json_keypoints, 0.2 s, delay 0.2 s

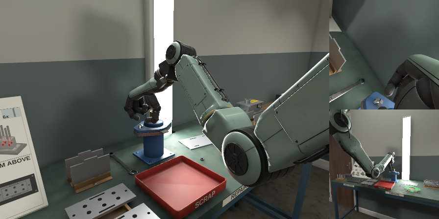R 729 145 147, 11 -3 -99, 71 70 5, 12, tips 22 35 128, 23 79 130, 8 52 89, -14 48 79. Base. Camera 54 292 396, 91 -30 -28, -32 -95 0
{"arm": {"points": [716.4, 148.5, 266.6, 717.9, 133.6, 146.5, 740.4, 155.8, 148.2], "thumb": [22.2, 34.7, 128.5], "index": [23.2, 78.6, 129.9], "middle": [8.2, 52.4, 89.0], "ring": [-13.6, 48.2, 79.5]}, "base": [0.0, 0.0, 0.000]}

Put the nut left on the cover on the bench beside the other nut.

{"arm": {"points": [718.2, 164.6, 250.7, 727.5, 139.6, 132.6, 751.1, 160.0, 134.3], "thumb": [22.2, 35.3, 128.3], "index": [23.2, 77.5, 130.3], "middle": [7.2, 52.4, 89.8], "ring": [-14.0, 48.2, 79.7]}, "base": [-0.1, 0.0, 0.000]}
